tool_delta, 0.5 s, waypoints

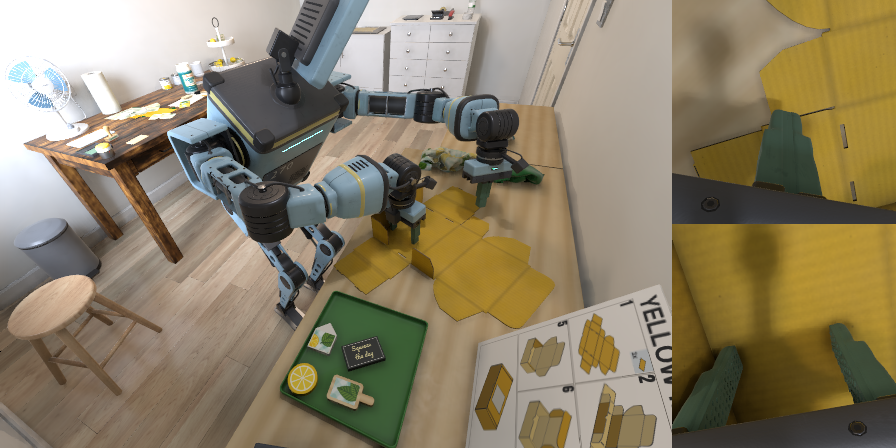R 146 578 613, 13 99 10, 63 0 -78, 66. L 361 528 665, 0 99 -16, -98 -3 -21, 0. Base. Camera 594, -5 66 75, 100 7 0

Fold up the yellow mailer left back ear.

R498501516500500500500 L489467522515499448501 B500500500
